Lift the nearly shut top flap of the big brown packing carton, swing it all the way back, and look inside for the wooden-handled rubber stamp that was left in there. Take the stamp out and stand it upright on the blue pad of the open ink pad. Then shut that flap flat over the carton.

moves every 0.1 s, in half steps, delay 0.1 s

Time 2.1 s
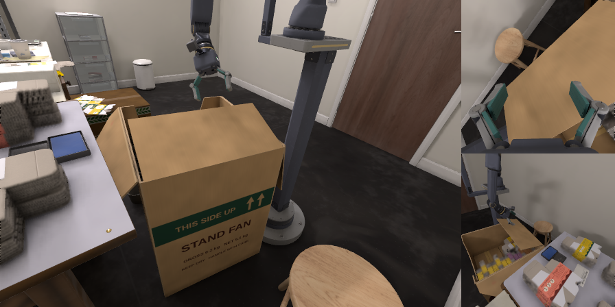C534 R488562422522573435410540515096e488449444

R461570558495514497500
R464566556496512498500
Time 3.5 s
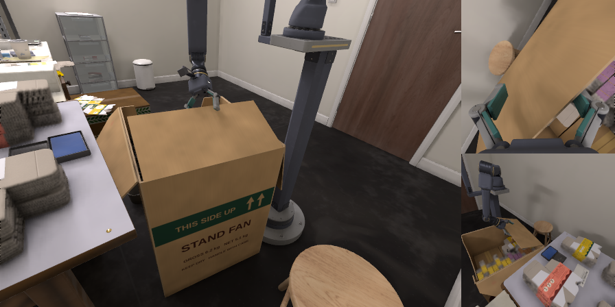C534 R482574422515565425415547524096e483464452

R509410444497506501500
R516418434497504501500
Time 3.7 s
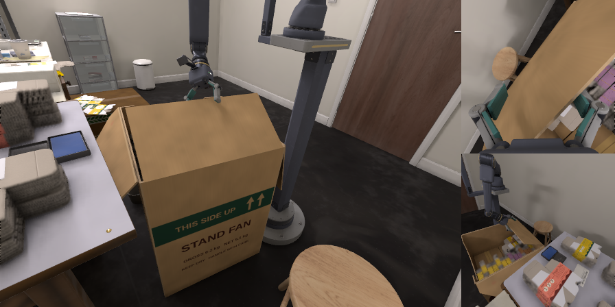C534 R483566418513565425415547526096e484458450

R522428423497504501500
R527438413496504500500
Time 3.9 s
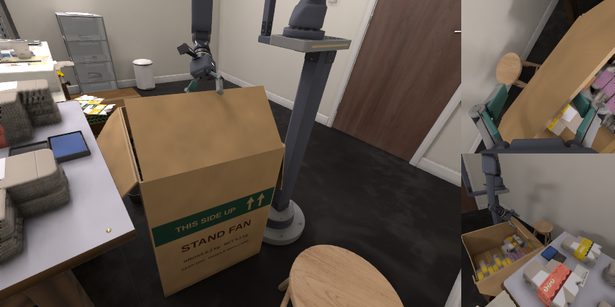C534 R485555408510564424416546528096e490445445

R533454407496504498500e532456451
R536468404499504497500
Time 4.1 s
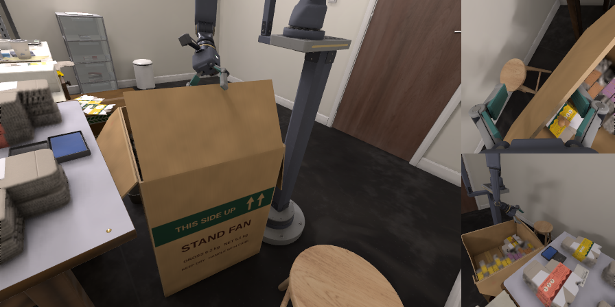C534 R488551400510564423416547528096e492442443

R540478401499504497500
R541486400500504496500
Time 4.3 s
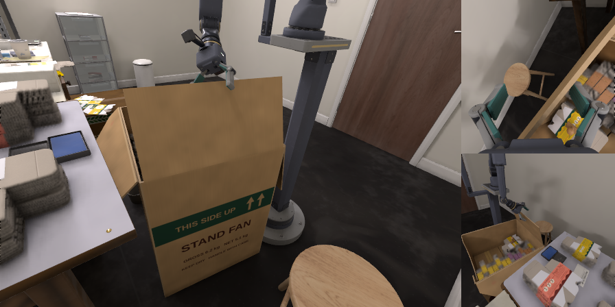C534 R492548389509564423417548530096e495438437

R541496400500504496500
R543504400500502496500
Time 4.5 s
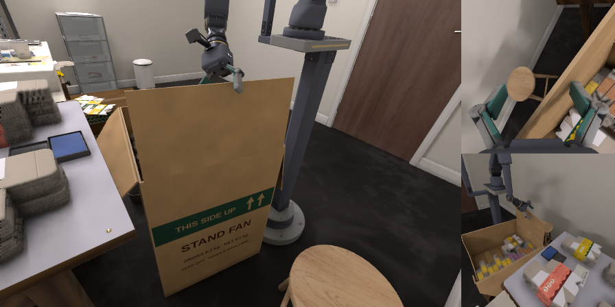C534 R497547378509564423419549531096e498436431

R543514403500502496500
R543524405500502496500
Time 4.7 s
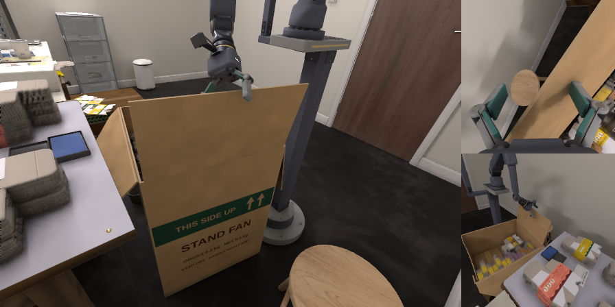C534 R503548365509564424420551533096e501438421

R543540409500502496500
R539554416502502496500
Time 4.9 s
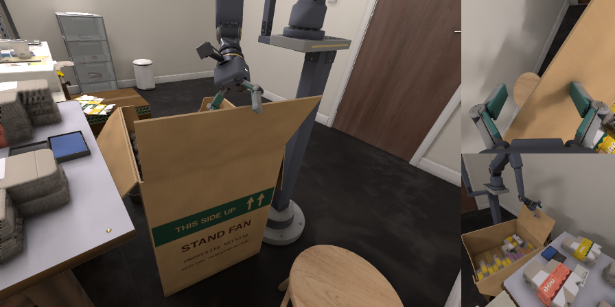C534 R506551357510564424421552533096e502440417

R535568428502502496500
R531580440501502498500
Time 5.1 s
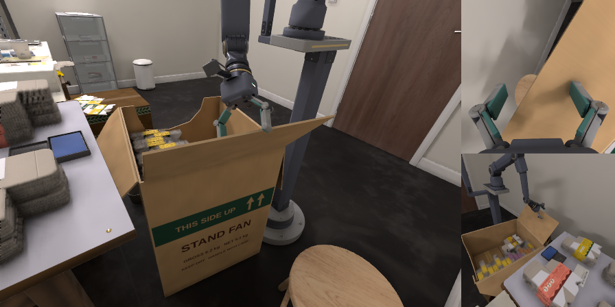C534 R510558348510564424422553534096e503446410

R525592452503504499500
R520598461
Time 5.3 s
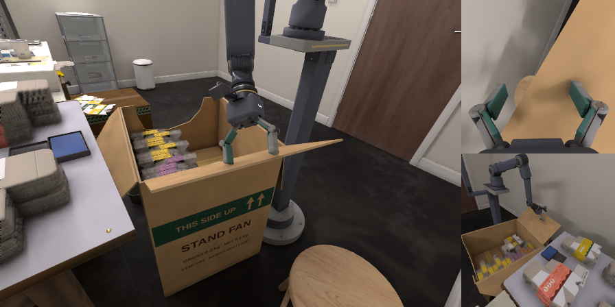C534 R515570340510565425423553536096e505460400

R515604476504504502500
R509608491505506503500
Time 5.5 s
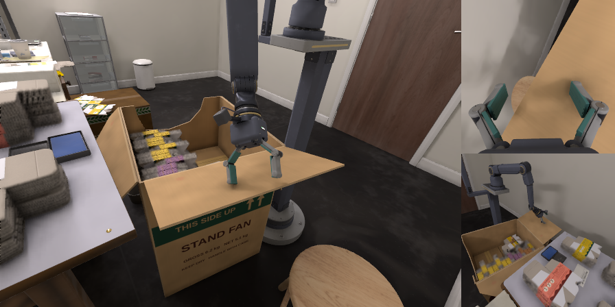C534 R516578337510565425423553536096e505465397

R501608507510506503500
R493608521513506505500
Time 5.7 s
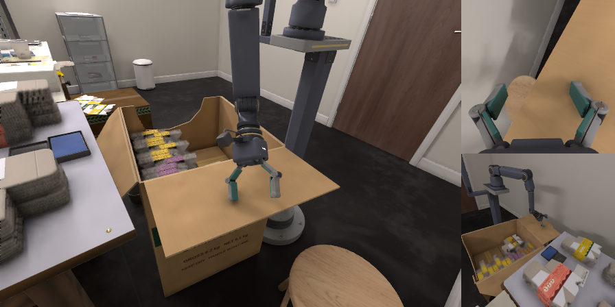C534 R517593336507568427424551540096e508481393

R485604537517506507500
R480600548521506507500
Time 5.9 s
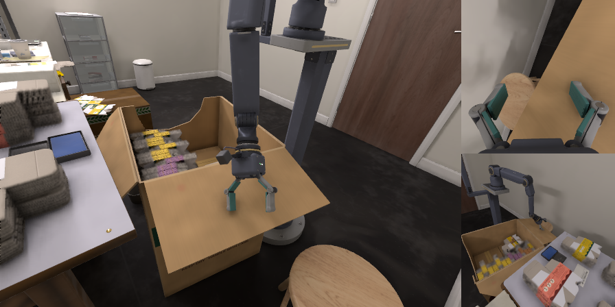C534 R517602339505571430424548544096e509486392

R471590557528506508500
R468578562534506509500
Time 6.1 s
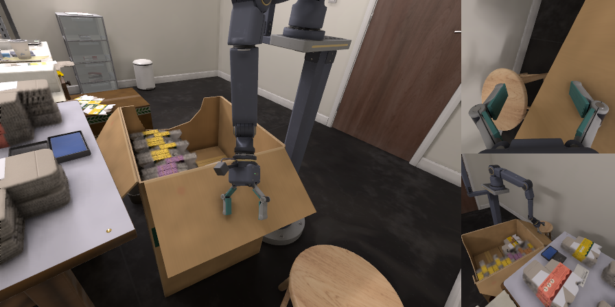C534 R514613344502577437424542549096e510493392

R468560558534504509500
R471542552532504508500
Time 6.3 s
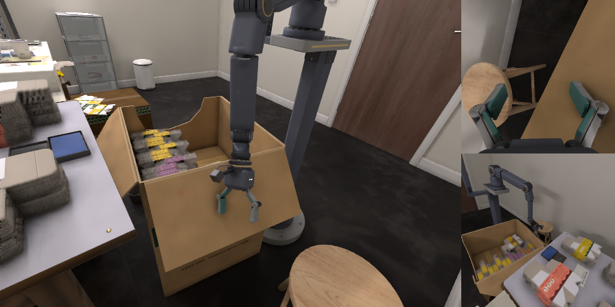C534 R511621351498585447424533555096e512498391

R476526542528504508500
R482518534521502507500e525502482
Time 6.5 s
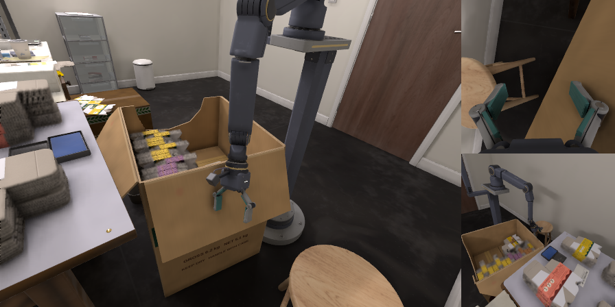C534 R507624356495590457424524560096e513499391

R486512527516500504500e524502483
R489508521514500503500e517502489
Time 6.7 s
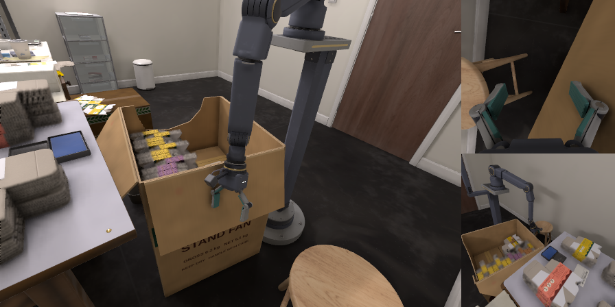C534 R505626360493593465423517562096e517499388

R494504512e510500494
Re504500497
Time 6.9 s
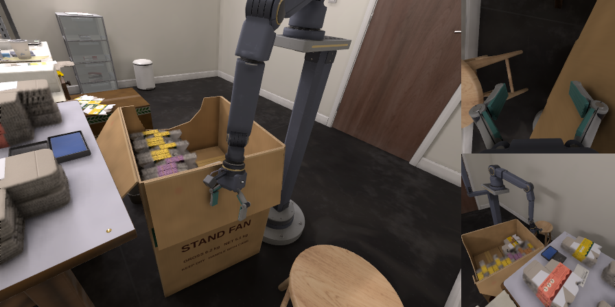C534 R505627362492594468423515562095e518499388

R500500500
hold
R501496498499500502464
